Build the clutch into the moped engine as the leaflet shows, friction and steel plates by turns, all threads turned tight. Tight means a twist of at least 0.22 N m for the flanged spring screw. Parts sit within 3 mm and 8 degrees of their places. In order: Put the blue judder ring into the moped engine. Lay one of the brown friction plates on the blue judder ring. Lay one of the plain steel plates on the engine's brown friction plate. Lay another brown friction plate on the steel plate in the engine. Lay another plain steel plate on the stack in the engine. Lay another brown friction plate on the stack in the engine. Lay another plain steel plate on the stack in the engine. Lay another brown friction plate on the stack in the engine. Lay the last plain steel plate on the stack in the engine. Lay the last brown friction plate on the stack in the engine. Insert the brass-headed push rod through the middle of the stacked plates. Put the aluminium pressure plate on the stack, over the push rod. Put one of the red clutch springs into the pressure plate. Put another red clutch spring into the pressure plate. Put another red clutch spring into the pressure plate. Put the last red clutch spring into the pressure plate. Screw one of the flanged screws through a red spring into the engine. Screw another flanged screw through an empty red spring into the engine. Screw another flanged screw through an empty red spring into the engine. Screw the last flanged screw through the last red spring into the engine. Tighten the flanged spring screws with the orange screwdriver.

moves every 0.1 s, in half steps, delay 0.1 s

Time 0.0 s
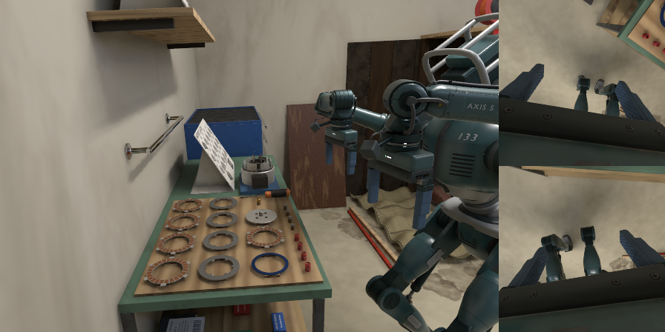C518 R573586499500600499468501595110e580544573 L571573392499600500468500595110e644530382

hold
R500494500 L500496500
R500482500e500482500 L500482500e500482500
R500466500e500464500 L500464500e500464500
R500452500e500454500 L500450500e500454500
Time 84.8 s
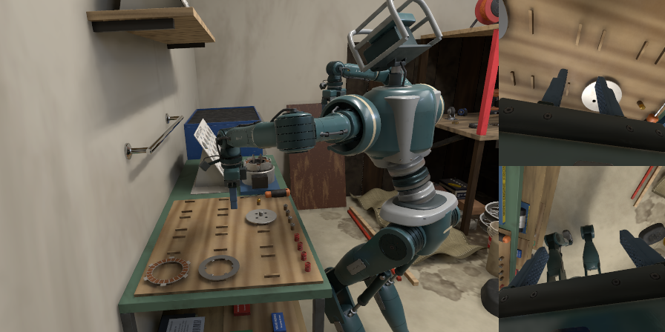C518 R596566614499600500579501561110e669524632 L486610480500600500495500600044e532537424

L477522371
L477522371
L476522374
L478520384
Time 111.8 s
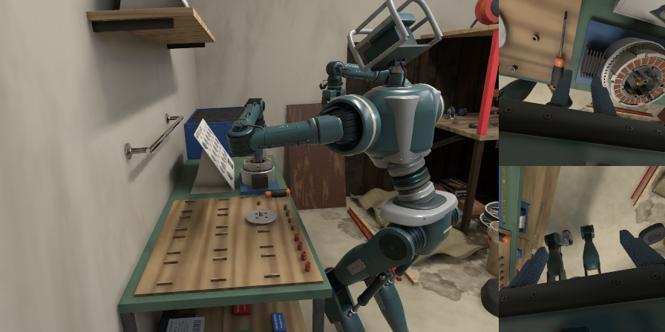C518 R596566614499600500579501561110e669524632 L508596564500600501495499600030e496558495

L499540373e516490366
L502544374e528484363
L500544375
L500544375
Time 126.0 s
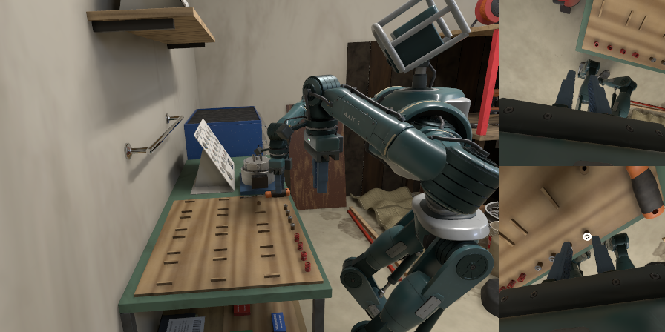C518 R526613519500600500532500595032e567544585 L544571416500600500490500600021e582547365

B484510572
B485510567
B486509560
B488508553
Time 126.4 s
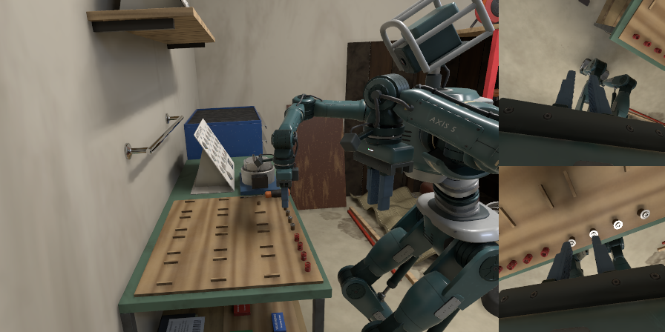C518 R528613490500600500511500599032e554544563 L567571393500600500470500595021e616547351

B490507545
B493505537
B494504528
B496503519
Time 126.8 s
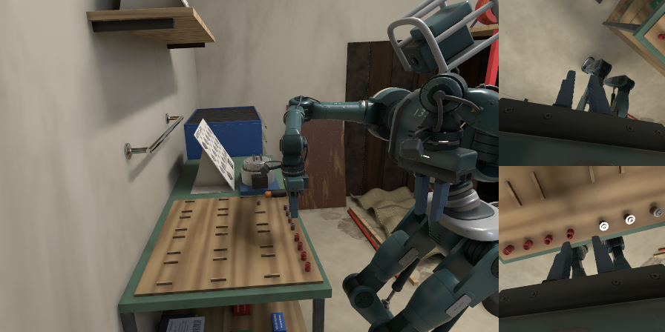C518 R533613472500600500498500600032e548544545 L585571382500600500457500590021e643547346

B498502509
hold
hold
hold
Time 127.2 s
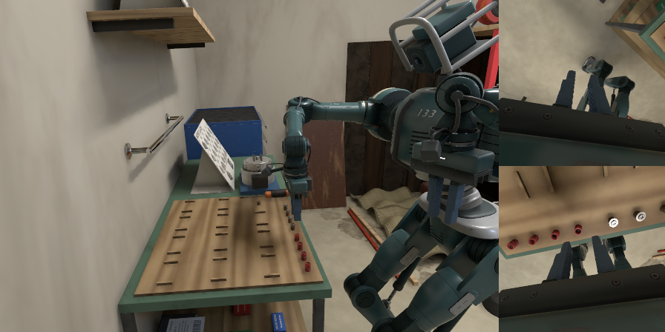C518 R534613470500600500496500600032e548544543 L587571380500600500456500590021e645547345

hold
R500524496
R499546491
R501558490500498500500
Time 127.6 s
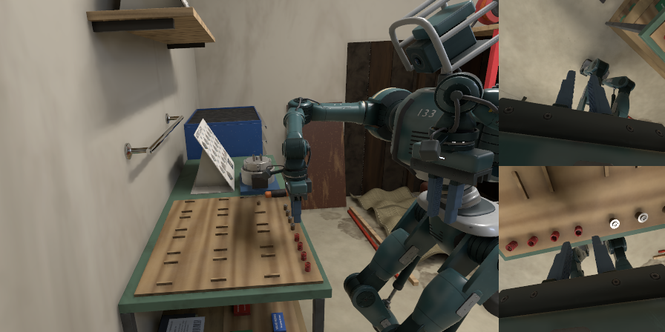C518 R534617470500600500496500600032e548545543 L587571380500600500456500590021e645547345

R502556492
R501548494
R501532497
R500516500
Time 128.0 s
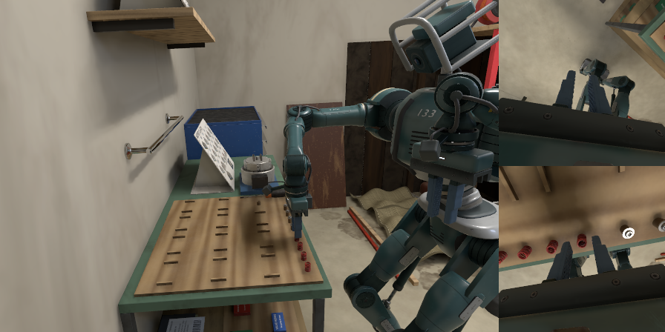C518 R534628468501600500495500600032e547552540 L587571380500600500456500590021e645547345

hold
hold
hold
R500500500500500500479
hold
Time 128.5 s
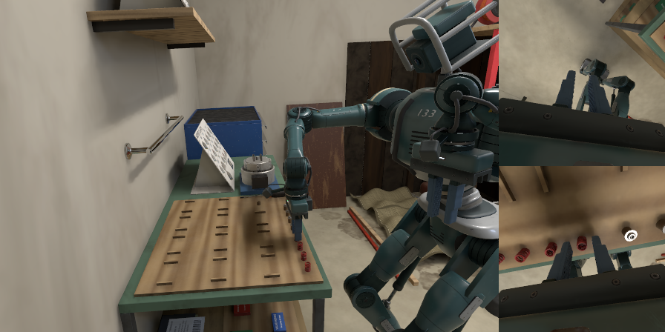C518 R534629468500600500495500600032e547553540 L587571380500600500456500590021e645547345

hold
hold
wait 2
R500492500500500500494
R500478500500500500504
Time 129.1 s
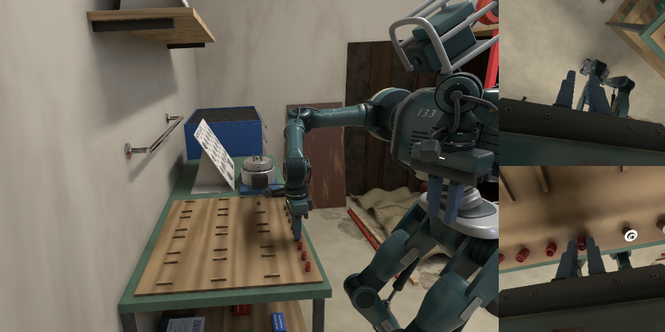C518 R534629468500600500495500600015e547553540 L587571380500600500456500590021e645547345

R498458501
R498444504
R494434525
R488424552500502500500
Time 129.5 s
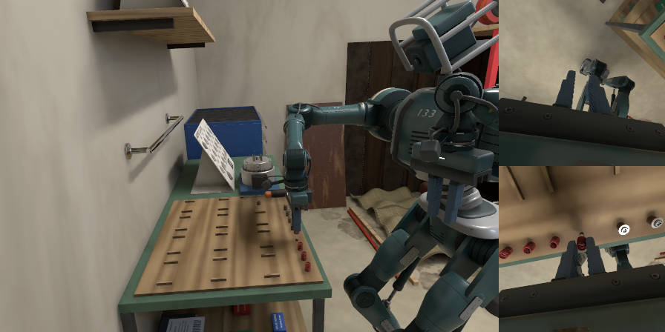C518 R534619469500600500495500600015e548547543 L587571380500600500456500590021e645547345

R480430583502506499500
R475448607502510499500
R474464622502512499500e534476604
R472470626500514500500
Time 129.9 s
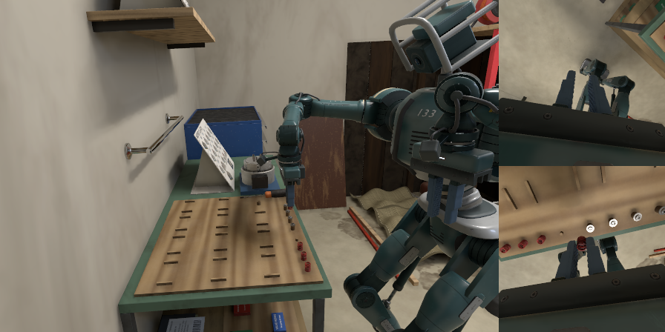C518 R529606488500600500501500600015e553540563 L587571380500600500456500590021e645547345

R472470626500512500500
R472468626502512499500
R471468624502512499500
R471468624503514501500
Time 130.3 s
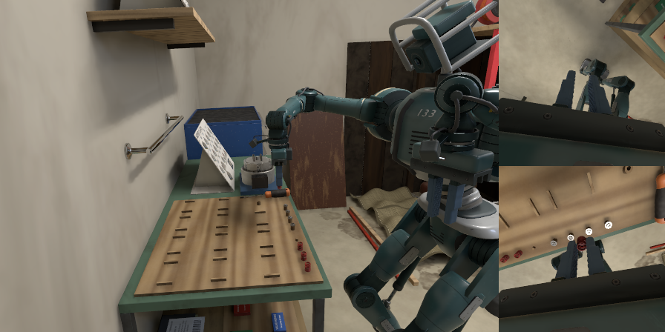C518 R524600512500600499509501600015e561539578 L587571380500600500456500590021e645547345

R470468627501514502500e555494562
R470470627500512500500e551494553
R470474627502512499500
R470478627502512499500
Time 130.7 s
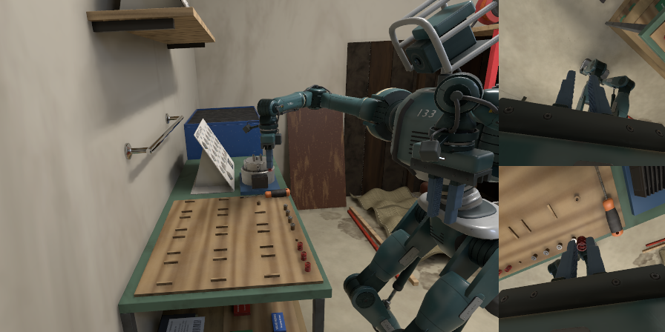C518 R518593539500600499518501598015e572539592 L587571380500600500456500590021e645547345

R470482627501514502500
R470488627501514502500
R471494628502512499500
R469500629502512499500
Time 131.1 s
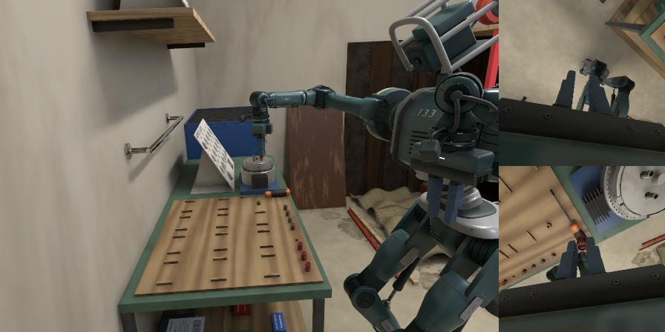C518 R511589566500600499528501596015e580540598 L587571380500600500456500590021e645546345

R470502622501510502500e504500502
R472502611501506502500e497492495
R477504589e488498491
R484512562e488502491
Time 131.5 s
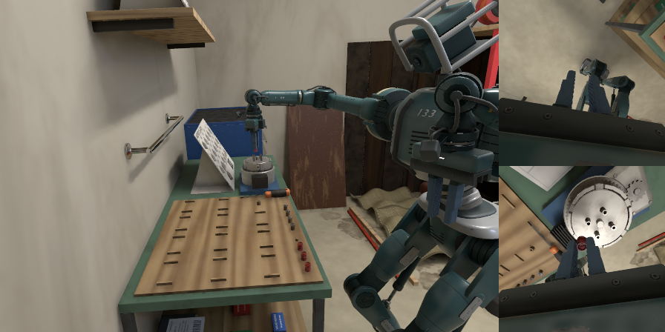C518 R506589593500600499534501594015e581540599 L587571380500600500456500590021e645547345

R490514537e494504494
hold
R498502501
hold
